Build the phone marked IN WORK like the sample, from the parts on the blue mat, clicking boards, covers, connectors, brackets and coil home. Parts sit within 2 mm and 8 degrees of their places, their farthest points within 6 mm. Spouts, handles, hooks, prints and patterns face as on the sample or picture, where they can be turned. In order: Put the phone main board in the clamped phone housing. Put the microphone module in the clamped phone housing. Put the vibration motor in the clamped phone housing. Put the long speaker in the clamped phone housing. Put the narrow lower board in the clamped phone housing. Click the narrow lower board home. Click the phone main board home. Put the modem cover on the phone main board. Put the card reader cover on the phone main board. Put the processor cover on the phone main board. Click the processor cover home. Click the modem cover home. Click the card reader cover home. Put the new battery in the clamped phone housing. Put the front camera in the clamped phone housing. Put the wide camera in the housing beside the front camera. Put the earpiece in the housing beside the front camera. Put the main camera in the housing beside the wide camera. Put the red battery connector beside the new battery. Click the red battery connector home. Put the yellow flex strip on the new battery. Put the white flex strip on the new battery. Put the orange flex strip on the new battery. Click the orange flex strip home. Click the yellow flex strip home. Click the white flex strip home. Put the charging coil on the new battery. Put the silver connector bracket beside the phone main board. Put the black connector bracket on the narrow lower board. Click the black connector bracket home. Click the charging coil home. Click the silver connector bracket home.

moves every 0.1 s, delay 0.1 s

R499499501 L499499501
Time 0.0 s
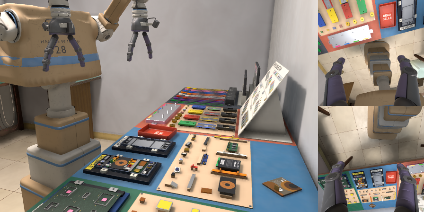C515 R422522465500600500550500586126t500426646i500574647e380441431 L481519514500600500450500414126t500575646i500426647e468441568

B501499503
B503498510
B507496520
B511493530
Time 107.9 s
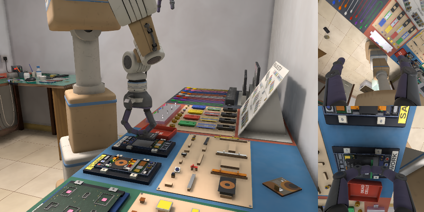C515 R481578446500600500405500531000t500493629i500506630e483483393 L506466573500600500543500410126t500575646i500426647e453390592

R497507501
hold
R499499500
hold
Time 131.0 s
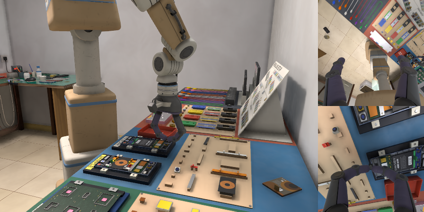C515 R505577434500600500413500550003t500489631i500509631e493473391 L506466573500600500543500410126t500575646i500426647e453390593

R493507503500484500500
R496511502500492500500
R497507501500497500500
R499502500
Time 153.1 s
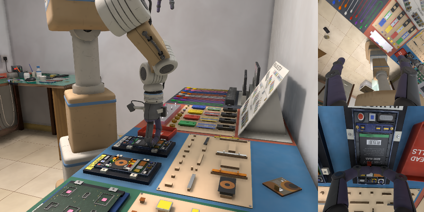C515 R496585443501600500531500595000t500493626i500506628e482486395 L506466573500600500543500410126t500575646i500426647e454390592

R499508501t500503502
R499502501t500500503i500498501
R501494501t500496504i500503502
R507483503499495500500t500493504i500507502
R515475505499489500500
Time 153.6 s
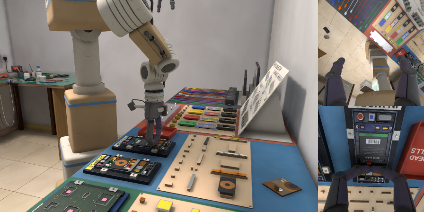C515 R498582444500600500529500596002t500490629i500508630e483485395 L506466573500600500543500410126t500575646i500426647e454390592

R529480508499480499500
R542491510499473499500
R547497511498470499500
R549498512498469499500
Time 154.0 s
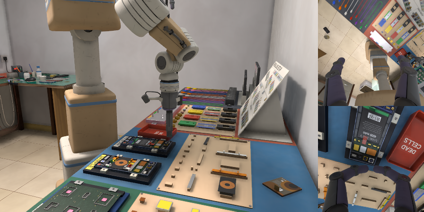C515 R514577447502600499493501600009t500487630i500513630e493486402 L506466573500600500543500410126t500575646i500426647e453390592

R549498512498469499500
R547498512498470499500
R547498512498470499500
R547498512497469499500
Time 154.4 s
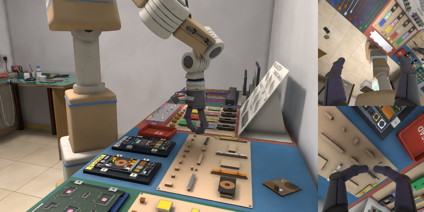C515 R535577453503600498450504586010t500486630i500513630e505486413 L506466573500600500543500410126t500575646i500426647e453390593

R547498512497469498500
R547498512497470498500
R542498510497473499500
R535498509498477499500
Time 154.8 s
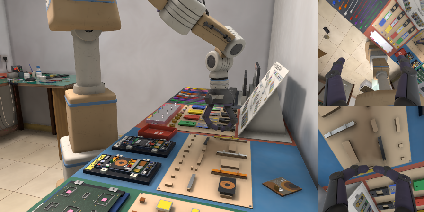C515 R555577458505600496418507557010t500486630i500513630e516483427 L506466573500600500543500410126t500575646i500426647e453390593

R526498507498482499500
R517498504498488499500
R508497502499494499500
hold
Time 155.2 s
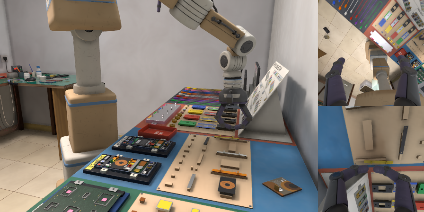C515 R564577460507600495409508540010t500486630i500513630e521480436 L506466573500600500543500410126t500575646i500426647e453390593

hold
hold
hold
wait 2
R497498501
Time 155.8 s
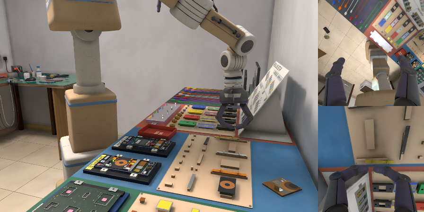C515 R564577460507600495409509540010t500486630i500513630e520480435 L506466573500600500543500410126t500575646i500426647e453390593

hold
hold
hold
R498506500
R498514500
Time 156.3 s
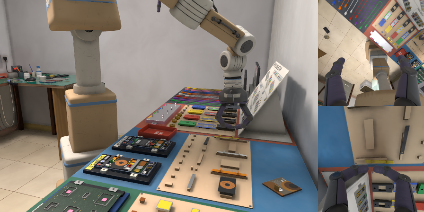C515 R564577460507600495409509540010t500486630i500513630e520481436 L506466573500600500543500410126t500575646i500426647e453390593

R498515500499500500500
R498513500
R498506500
R498500500
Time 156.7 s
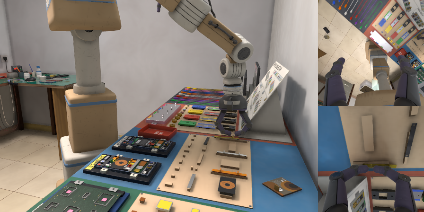C515 R564584460507600494409508540010t500486630i500513630e520483442 L506466573500600500543500410126t500575646i500426647e453390593

hold
hold
Rt500506500i500495500
hold
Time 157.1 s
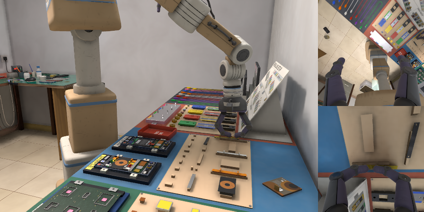C515 R564584460507600494409509540008t500488630i500512631e520483442 L506466573500600500543500410126t500575646i500426647e453390593

Rt500506500i500495500
Rt500504500i500495500
Rt500500499i500498499
Rt500501498i500495497
